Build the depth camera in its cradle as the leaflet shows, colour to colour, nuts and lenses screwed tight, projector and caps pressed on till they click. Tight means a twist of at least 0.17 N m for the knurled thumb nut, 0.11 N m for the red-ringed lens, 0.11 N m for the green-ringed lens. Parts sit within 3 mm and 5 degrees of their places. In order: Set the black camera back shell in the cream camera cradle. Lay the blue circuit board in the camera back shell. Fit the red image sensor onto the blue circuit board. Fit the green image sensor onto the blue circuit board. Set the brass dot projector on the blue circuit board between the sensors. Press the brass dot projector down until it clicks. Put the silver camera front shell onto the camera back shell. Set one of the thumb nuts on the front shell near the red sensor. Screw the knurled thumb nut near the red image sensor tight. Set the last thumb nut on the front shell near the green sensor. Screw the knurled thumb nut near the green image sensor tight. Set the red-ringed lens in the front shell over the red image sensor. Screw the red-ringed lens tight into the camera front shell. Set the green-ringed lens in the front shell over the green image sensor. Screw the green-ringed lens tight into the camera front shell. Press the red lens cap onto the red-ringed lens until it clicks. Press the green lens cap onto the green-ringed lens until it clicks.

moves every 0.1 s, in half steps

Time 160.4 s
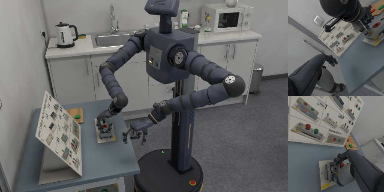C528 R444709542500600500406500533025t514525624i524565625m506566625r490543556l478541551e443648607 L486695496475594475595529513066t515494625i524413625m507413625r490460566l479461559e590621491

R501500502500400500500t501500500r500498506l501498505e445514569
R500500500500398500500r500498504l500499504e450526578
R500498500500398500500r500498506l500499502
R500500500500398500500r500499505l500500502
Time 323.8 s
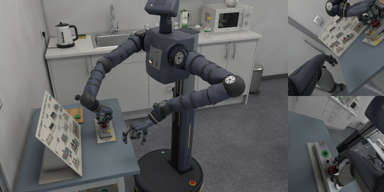C528 R441706555500600500554500584033t515523624i523570626m506570625r490541566l478539559e440642607 L486695496475594475595529513066t515494625i524413625m507413625r490460566l479461559e590621491

R502500499501430502500
R501502502501460502500
R501500502500484500500
hold
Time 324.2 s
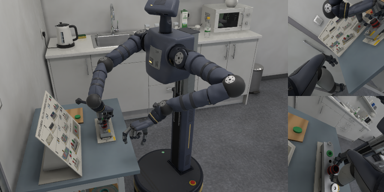C528 R441706555500600500531500595033t515523624i523570626m506570625r490541566l478539559e442640605 L486695497475594475595529513066t515494625i524413625m507413625r490460566l479461559e590621491

hold
R502500499500502500500t500503500i500496500m500498500
Rt500506500i500494500m500495500
R500500500500504500500i500493500
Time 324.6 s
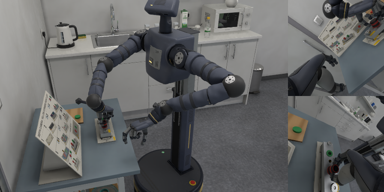C528 R441706555500600500532500595026t515526625i523566626m506567625r490541566l478539559e442640605 L486695496475594475595529513066t515494625i524413625m507413625r490460566l479461559e590621491

R500500500500506500500t500502500i500493500m500495500
R501500502500510500500t500499500i500498500m500495500
R501500502500516500500i500499499m500498500
R500502500500534500500t501510498i499494498m500498499r500500499
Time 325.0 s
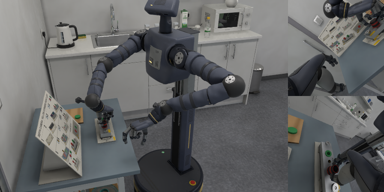C528 R441706555500600500541500591025t514524625i524564626m506564626r490541566l478539559e442640605 L486695497475594475595529513066t515494625i524413625m507413625r490460566l479461559e590621491

R499502498500556500500t502518495i499491497m500496497r500500497l501500497
R500500500500580500500m500495498
R500500500498598501500i499490497m500495498r500500497
R499500502498606501500t503516496i498490497m500494498r500500497l501501497e445518575
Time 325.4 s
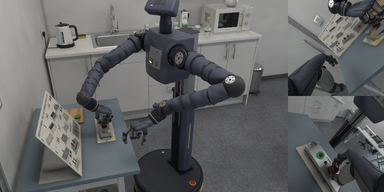C528 R441706555499600500587501550021t514527624i525564626m506564625r490540563l479539557e437643612 L486695496475594475595529513066t515494625i524413625m507413625r490460566l479461559e590621491

R499500502499606498500t503518495i498489497m500493497
R501500502499606498500t504520495i497488497m500492497r500500497
R500500500498606501500t505521494r500500497l500500498
R500500500498606501500l500500498
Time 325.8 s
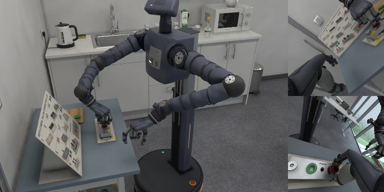C528 R441706555499600501596501474021t514528624i524564626m507563625r490540559l479540553e426648631 L486695496475594475595529513066t515494625i524413625m507413625r490460566l479461559e590621491

R501500502498606501500i498487496r500501497l500500498
R501500502498600501500
R501500502498594499500
R502500499498572499500r499501499l500501499
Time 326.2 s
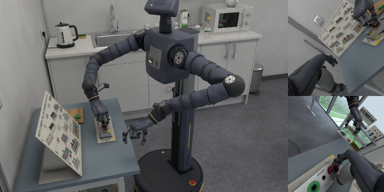C528 R441706555500600500555500417021t514527624i525564626m507563625r490541557l479540552e421649650 L486695497475594475595529513066t515494625i524413625m507413625r490460566l479461559e590621491

R502500499498542501500
R502500499498526501500e503510516
R502500499500522500500t504517495i498489496m499494497r500501499l500501499e506518513
R502500499500522500500t503515496i498490497m499496498e507520510
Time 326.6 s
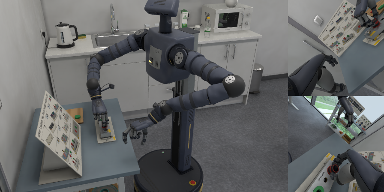C528 R441706555501600500537500407021t515527624i525563626m506563625r490542556l478541551e421650655 L486695497475594475595529513066t515494625i524413625m507413625r490460566l479461559e590621491

R502500499501520502500e507520510
R505498496499520502500t504517495m500495498r500501500e517538507
R507496496498520501500t504518495i498489497e549592504
R502498499500520500500t504518495i498490497e577622500
